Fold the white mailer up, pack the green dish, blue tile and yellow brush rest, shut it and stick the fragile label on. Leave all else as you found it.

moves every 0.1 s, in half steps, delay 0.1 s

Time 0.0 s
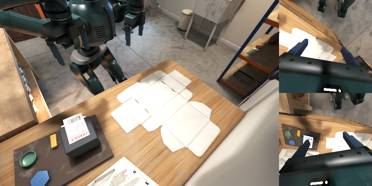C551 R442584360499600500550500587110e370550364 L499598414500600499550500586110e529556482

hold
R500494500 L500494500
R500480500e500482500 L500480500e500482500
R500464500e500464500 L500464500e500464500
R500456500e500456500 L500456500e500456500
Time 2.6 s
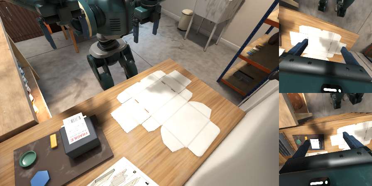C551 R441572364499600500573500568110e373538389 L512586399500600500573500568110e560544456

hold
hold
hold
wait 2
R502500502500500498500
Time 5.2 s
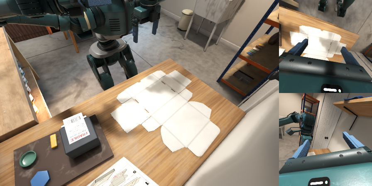C551 R480534366598486517509457410110e361564387 L511586399500600499573500568110e560544456

R501504404617522477500
R503532404615520481500
R507560411613518487500
R512582423610516494500
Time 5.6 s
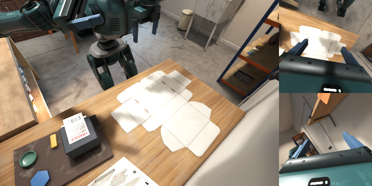C551 R480534345593470478493543410110e362573382 L511586399500600499573500568110e560544456

R513602439604516500500e516520475
R515616455599518508500e518522471
R514622473589518515500e525518466
R511622489580516522500e526512468
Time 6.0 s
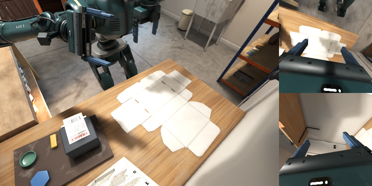C551 R483555331588500453485595472110e366578376 L511586399500600499573500568110e560544456

R506618502572516529500e528508468
R499612512563514535500e532504468
R492604523555512538500e534500469
R484590529547510541500e530492472 Le500498500
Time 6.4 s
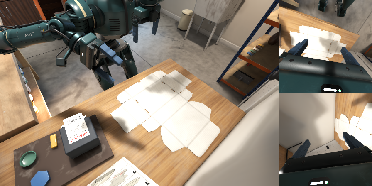C551 R485582331578544455466589529110e372580369 L511586399500600499573500568110e560544456

R477578536541508543500e530486476
R467570541540510547500e532482477
R461556539533508544500e529480482
R459542535527506540500e525480486
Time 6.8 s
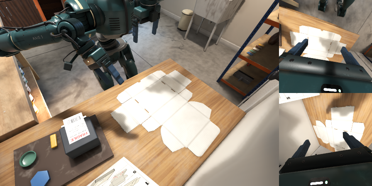C551 R480600339555578471445560558110e379578364 L511586399500600499573500568110e560543456

R456532533523506538500e521478488
R456522529519506537500e519476491
R458514525517506533500
R461508521512504529500
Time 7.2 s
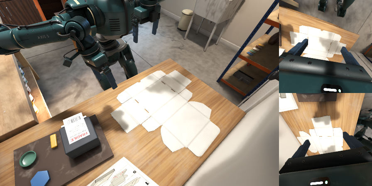C551 R470607347529595486435530569110e383573361 L511586399500600499573500568110e560544456

R467504517510504525500e510482495
R473502514508504519500
R481500509505502514500
R486500507505500510500
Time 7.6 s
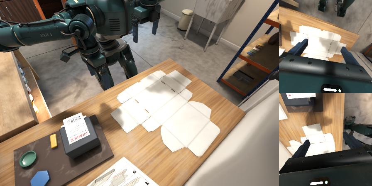C551 R463608351510599493433512573110e385570360 L511586399500600499573500568110e560544456

R492500503502500506500
R498500500
hold
hold
